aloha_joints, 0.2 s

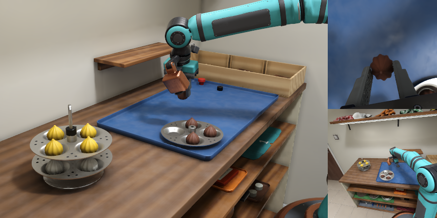R joints -33 3 102 -14 79 -71, 599 287 92, 8 -24 -97, -95 -31 0, 33. Camera -189 1239 492, 63 -69 -35, -73 -69 3
[-0.578, 0.057, 1.780, -0.249, 1.378, -1.248, 0.30]

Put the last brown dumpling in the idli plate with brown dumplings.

[-0.671, 0.073, 1.760, -0.216, 1.425, -1.046, 0.30]
